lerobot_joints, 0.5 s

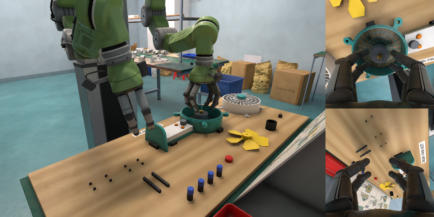R joints 12 -23 69 66 144 136 -28, 483 -219 142, 13 22 -97, -87 49 0, 43, tips 18 -30 147, 18 29 146, -18 29 146, -18 -30 146. L joints -18 -30 72 60 134 128 -138, 427 87 85, 1 0 -100, -33 -94 0, 48, tips 18 32 147, 18 -32 147, -18 -32 146, -18 32 146. Torso joints 764. Base. Camera 853 -475 351, -70 61 -37, 67 75 -2
{"right_j1.pos": 11.8, "right_j2.pos": -23.1, "right_j3.pos": 69.4, "right_j4.pos": 65.6, "right_j5.pos": 143.8, "right_j6.pos": 135.8, "right_j7.pos": -28.5, "right_grip.pos": 34, "right_thumb_x.pos": 18.4, "right_thumb_y.pos": -29.8, "right_thumb_z.pos": 146.8, "right_index_x.pos": 18.4, "right_index_y.pos": 29.3, "right_index_z.pos": 146.5, "right_middle_x.pos": -18.4, "right_middle_y.pos": 29.5, "right_middle_z.pos": 146.3, "right_ring_x.pos": -18.4, "right_ring_y.pos": -30.1, "right_ring_z.pos": 146.4, "left_j1.pos": -17.6, "left_j2.pos": -30.1, "left_j3.pos": 72.4, "left_j4.pos": 60.5, "left_j5.pos": 134.3, "left_j6.pos": 128.1, "left_j7.pos": -137.7, "left_grip.pos": 38, "left_thumb_x.pos": 18.3, "left_thumb_y.pos": 31.7, "left_thumb_z.pos": 146.8, "left_index_x.pos": 18.4, "left_index_y.pos": -31.9, "left_index_z.pos": 146.8, "left_middle_x.pos": -18.4, "left_middle_y.pos": -31.5, "left_middle_z.pos": 146.3, "left_ring_x.pos": -18.4, "left_ring_y.pos": 31.9, "left_ring_z.pos": 146.4, "t1.pos": 764.3, "forward.pos": 0.0, "left.pos": 0.0, "turn_left.pos": 0.0}

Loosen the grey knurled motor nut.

{"right_j1.pos": 11.8, "right_j2.pos": -23.0, "right_j3.pos": 69.4, "right_j4.pos": 65.5, "right_j5.pos": 143.8, "right_j6.pos": 135.8, "right_j7.pos": -28.5, "right_grip.pos": 35, "right_thumb_x.pos": 18.4, "right_thumb_y.pos": -30.2, "right_thumb_z.pos": 146.8, "right_index_x.pos": 18.4, "right_index_y.pos": 30.1, "right_index_z.pos": 146.5, "right_middle_x.pos": -18.4, "right_middle_y.pos": 30.1, "right_middle_z.pos": 146.5, "right_ring_x.pos": -18.4, "right_ring_y.pos": -30.6, "right_ring_z.pos": 146.6, "left_j1.pos": -17.5, "left_j2.pos": -29.5, "left_j3.pos": 70.5, "left_j4.pos": 60.5, "left_j5.pos": 135.5, "left_j6.pos": 126.1, "left_j7.pos": -136.6, "left_grip.pos": 38, "left_thumb_x.pos": 18.3, "left_thumb_y.pos": 31.8, "left_thumb_z.pos": 146.8, "left_index_x.pos": 18.4, "left_index_y.pos": -32.1, "left_index_z.pos": 146.8, "left_middle_x.pos": -18.4, "left_middle_y.pos": -31.7, "left_middle_z.pos": 146.3, "left_ring_x.pos": -18.4, "left_ring_y.pos": 32.5, "left_ring_z.pos": 146.4, "t1.pos": 764.3, "forward.pos": 0.1, "left.pos": 0.1, "turn_left.pos": 0.0}
